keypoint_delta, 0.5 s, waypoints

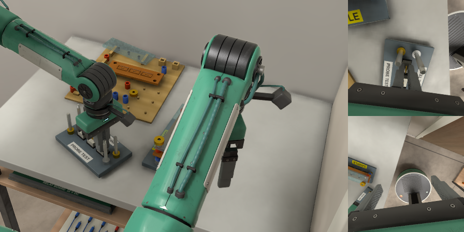R 105 616 563, 0 100 0, 16 0 -99, 110. L -145 872 821, 1 100 1, -70 1 -71, 9. Base. Camera 917, 3 68 73, 100 -5 0

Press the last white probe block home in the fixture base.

R503501502500500500500500500 L500506500497500497504500503
